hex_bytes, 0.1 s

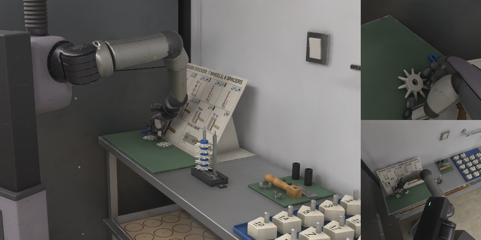R -104 583 1922, -25 96 -13, -42 1 91, 31, tips 12 9 91, 13 69 92, 5 37 62, -8 34 55. Base. Camera 593, 0 26 97, 100 0 0

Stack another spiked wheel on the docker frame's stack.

8037FD8008008008009CF800800800800800800800800800800800800800800800
